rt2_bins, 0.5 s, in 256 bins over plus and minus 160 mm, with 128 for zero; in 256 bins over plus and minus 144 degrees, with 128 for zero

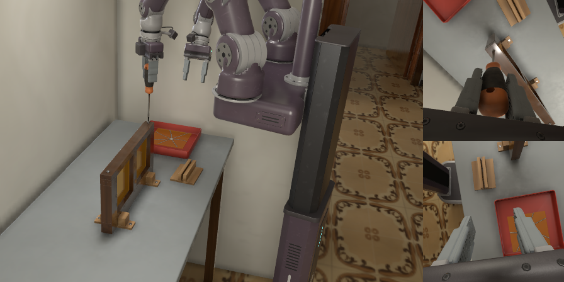R 387 -272 313, -8 42 -91, 98 19 0, 57. L 441 -33 376, 0 0 -100, -80 60 0, 33. Base. Camera -326 1354 928, 32 -84 -44, -92 -39 8

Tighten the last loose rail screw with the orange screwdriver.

0 128 128 128 128 128 128 101 128 128 123 128 128 144 255 128 128 128
